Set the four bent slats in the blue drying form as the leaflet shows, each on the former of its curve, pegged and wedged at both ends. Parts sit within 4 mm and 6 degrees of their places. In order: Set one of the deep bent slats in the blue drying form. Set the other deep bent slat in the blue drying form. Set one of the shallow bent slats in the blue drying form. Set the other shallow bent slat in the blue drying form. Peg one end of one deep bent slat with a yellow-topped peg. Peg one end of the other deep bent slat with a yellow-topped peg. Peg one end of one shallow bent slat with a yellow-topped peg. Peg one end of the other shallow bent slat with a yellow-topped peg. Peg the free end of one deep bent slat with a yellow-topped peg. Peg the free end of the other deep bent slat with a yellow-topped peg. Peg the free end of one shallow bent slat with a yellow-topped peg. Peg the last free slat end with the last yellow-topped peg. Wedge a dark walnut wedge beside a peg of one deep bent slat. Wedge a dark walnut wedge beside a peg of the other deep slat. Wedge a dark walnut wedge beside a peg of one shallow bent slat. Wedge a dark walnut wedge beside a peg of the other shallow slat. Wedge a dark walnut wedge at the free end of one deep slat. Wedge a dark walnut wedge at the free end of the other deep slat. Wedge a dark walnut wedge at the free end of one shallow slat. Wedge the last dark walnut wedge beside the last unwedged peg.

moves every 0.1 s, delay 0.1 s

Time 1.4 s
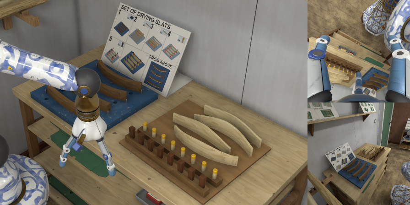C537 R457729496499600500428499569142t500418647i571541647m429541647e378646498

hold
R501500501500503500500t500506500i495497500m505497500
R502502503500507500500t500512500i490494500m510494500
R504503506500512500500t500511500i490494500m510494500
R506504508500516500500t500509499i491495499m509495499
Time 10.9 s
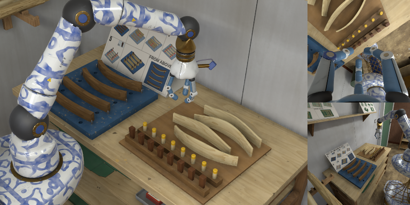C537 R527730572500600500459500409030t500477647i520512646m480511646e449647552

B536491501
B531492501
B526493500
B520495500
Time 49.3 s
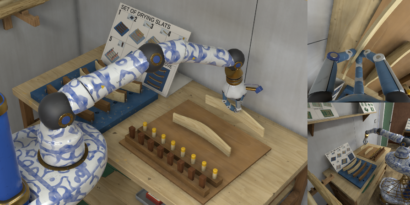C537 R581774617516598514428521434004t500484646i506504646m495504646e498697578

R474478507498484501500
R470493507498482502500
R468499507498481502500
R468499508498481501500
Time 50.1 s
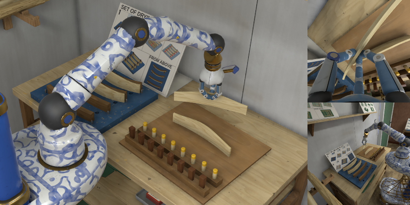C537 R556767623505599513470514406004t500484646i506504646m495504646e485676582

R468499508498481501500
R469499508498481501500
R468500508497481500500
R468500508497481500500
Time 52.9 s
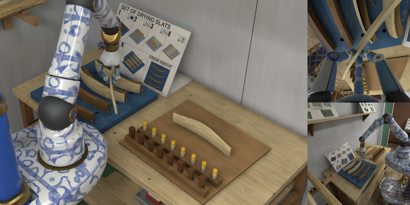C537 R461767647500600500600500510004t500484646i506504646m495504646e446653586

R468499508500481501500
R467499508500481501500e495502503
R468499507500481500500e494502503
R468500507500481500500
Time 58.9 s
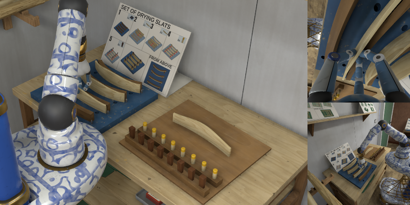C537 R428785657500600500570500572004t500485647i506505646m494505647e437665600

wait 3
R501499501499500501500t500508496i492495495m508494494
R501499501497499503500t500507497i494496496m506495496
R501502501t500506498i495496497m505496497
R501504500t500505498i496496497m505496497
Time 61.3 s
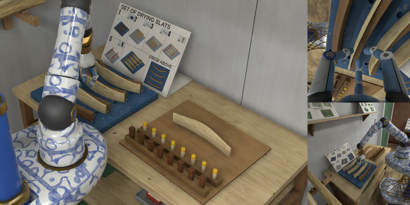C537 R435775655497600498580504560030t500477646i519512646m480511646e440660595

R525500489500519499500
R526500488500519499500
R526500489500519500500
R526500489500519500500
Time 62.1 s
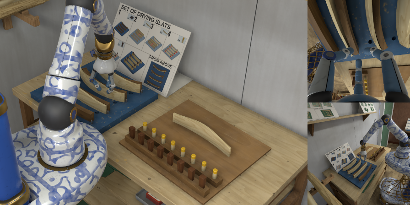C537 R456775645498600500600502508030t500477646i519512646m480512646e445655589

R526500489500519500500
R526500488500518500500e510498495
R526500489500518499500e509498495
R526500489499519499500
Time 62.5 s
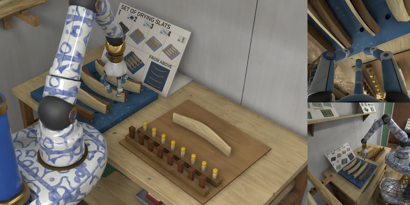C537 R467775640498600501598502480030t500477646i519512646m480512646e449654587

R526500489499519499500
R525500489500519499500
R525500489500519499500
R526499489500519500500
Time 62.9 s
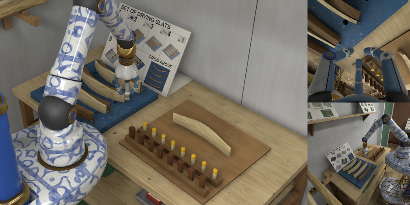C537 R477775636499600500590501457030t500477646i519512646m480512646e451654586

R526500489499519500500
R526500489499519500500
R525500489500519500500
R526500489500519499500
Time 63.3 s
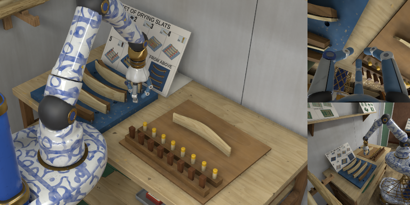C537 R489775631499600500573500431030t500477646i519512646m480512646e455655585

R526500489500519499500
R525500489500519500500
R526499488500519500500
R525500489500519500500
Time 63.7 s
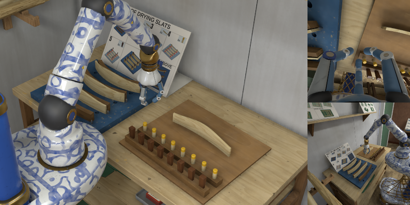C537 R499775626500600500550500414030t500477646i519512646m480512646e458656585

R526500489500519500500
R526500489500518500500
R526500488499519500500
R525500489499519500500
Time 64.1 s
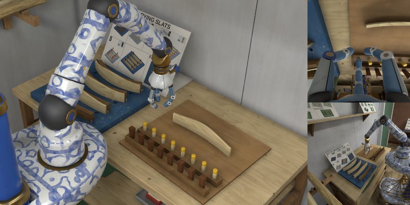C537 R510775621500600500525500403030t500477646i519512646m480512646e462658585

R525500489500519500500
R526500488500519500500
R526500489500519500500
R525500489500519500500
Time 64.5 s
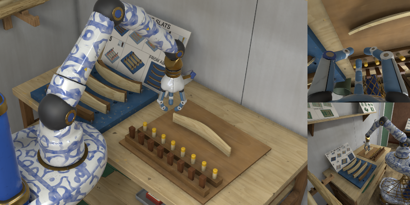C537 R521775616500600500496500400030t500477646i519512646m480512646e467661585

R525500489500519499500
R526500489500519499500
R526500489500519500500
R526500488500518500500
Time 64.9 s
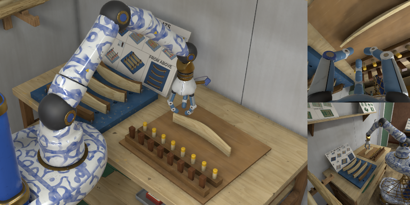C537 R532775611500600500469500405030t500477646i519512646m480512646e471665585

R525500489500519500500
R525501489500519500500
R524507489500518500500
R523514489500516500500
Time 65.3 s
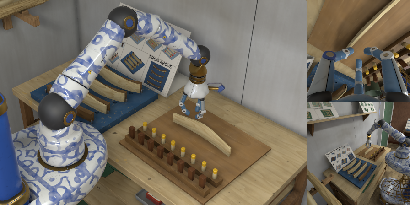C537 R542775607500600500444500417030t500477646i519512646m480512646e477670585

R515518494500511500500
R507518497500505499500
R501511500
hold
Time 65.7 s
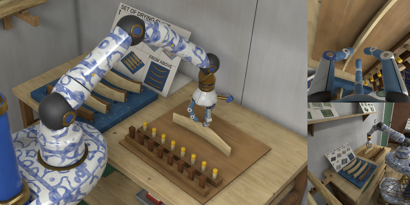C537 R549781604499600500431499428030t500477646i519512646m480512646e482677586

R500500500
hold
hold
R500506500
R500512500
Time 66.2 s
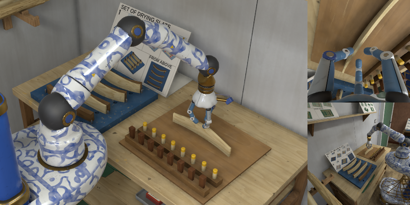C537 R549783604500600500431500428030t500477646i519512646m480512646e482677586

R501515501
R501514501
R501509500
hold
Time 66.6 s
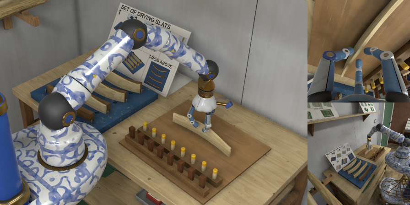C537 R549788604500600500431500428030t500477646i519512646m480512646e484681587

hold
Rt500503500i499499500m502499500
Rt500505500i497498500m504498500
hold
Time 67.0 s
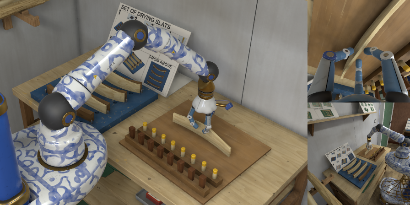C537 R550789604500600500431500428028t500478646i519511646m481511646e484681587

Rt500505500i497498500m504498500
Rt500505500i496498500m504498500
Rt500505500i496498500m504498500
Rt500505500i496498500m504497500
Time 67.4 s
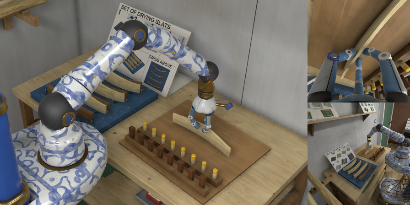C537 R550789604500600500431500428017t500485647i515509646m485509647e484681587

Rt500500499i496497500m504497500
Rt500499500i496497500m504497500
Ri496497500m499500500
Ri495497500
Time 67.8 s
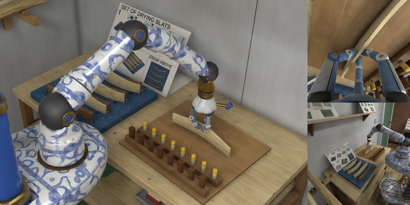C537 R550789604500600500431500428012t500484647i511507647m489506647e484681587

Ri495497500
Ri495496500
Rt500502499i498498499m502499499
Rt500506497i495496496m506497497
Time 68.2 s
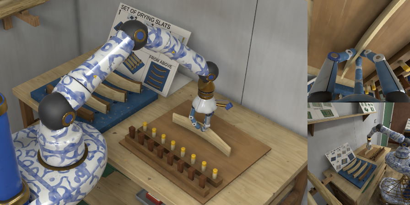C537 R550789604500600500431500428011t500484647i507506648m487507647e484681587

Rt500509496i491494493m510494495
Rt500510495i490492492m511494494
hold
Ri492493494m507495496
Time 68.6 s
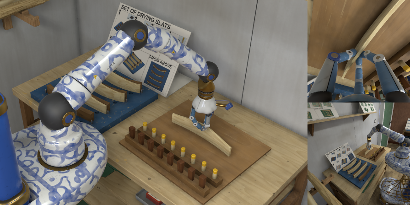C537 R550789604500600500431500428005t500485646i505505645m492505645e484681587

hold
hold
R500491500
R500480500
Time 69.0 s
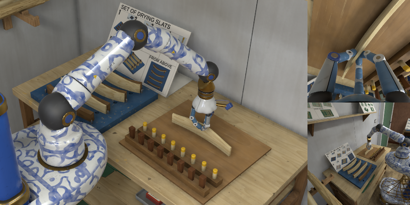C537 R550789604500600500431500428004t500486646i505505645m492505645e484681587

R500464500
R498453500500499500500
R490455502500494500500
R481465505500488500500
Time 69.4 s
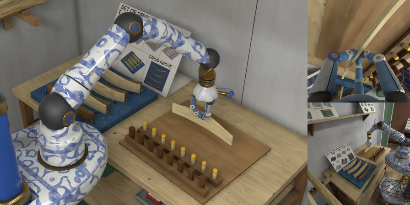C537 R549773604501600500432501427004t500486646i505505645m492505645e481674585

R475481507499483500500
R471493508499481501500
R470499508500481501500
R470500507500481500500
